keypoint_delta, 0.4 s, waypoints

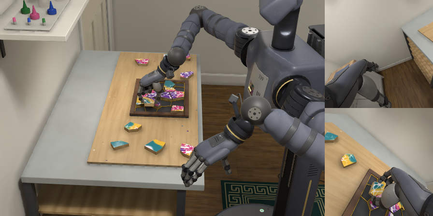R -44 970 1559, -1 100 0, -100 -1 7, 26, tips 15 19 124, 15 74 125, 6 45 63, -10 42 56, -22 41 51. L 125 788 903, 0 100 0, 98 0 20, 96, tips 15 12 123, 21 -106 124, 4 -106 125, -13 -107 122, -28 -104 102. Base. Camera 1867, 1 54 84, 100 -1 0

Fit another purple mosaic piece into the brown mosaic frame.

R508506489488500500518501500t501512498i501488498m500500500r500500500l500500500 L500500500500500501500500501 B500500500
